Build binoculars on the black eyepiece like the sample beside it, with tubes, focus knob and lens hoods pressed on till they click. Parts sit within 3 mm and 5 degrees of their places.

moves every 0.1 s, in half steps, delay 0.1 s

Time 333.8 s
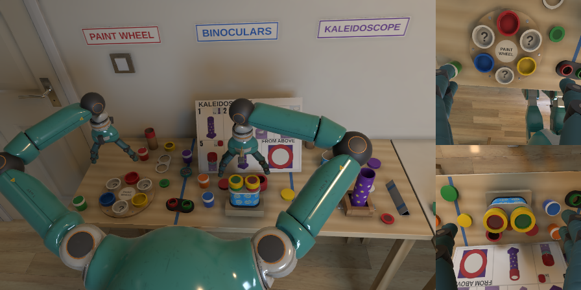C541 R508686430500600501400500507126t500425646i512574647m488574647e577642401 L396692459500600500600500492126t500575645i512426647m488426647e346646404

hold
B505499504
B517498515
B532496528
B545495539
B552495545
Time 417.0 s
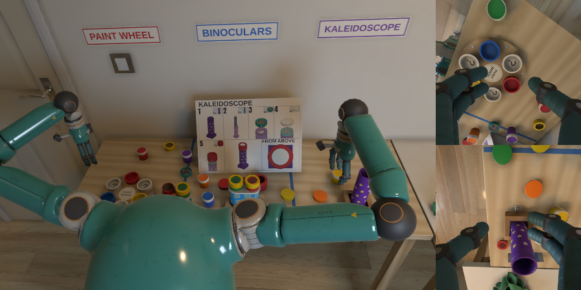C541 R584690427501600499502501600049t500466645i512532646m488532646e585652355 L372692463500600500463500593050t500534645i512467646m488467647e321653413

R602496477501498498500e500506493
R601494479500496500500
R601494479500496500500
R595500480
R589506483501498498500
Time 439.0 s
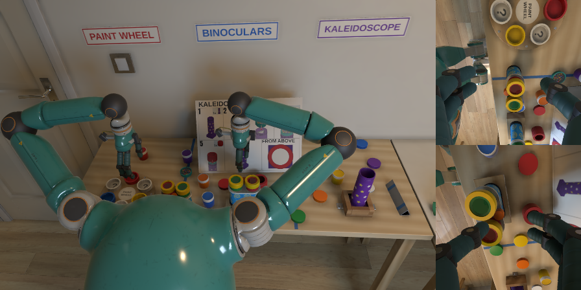C541 R508692448500600500520500598049t500467646i512532647m488532647e574652418 L419683441500600500520500598081t500550646i512451647m488451646e345636438

done
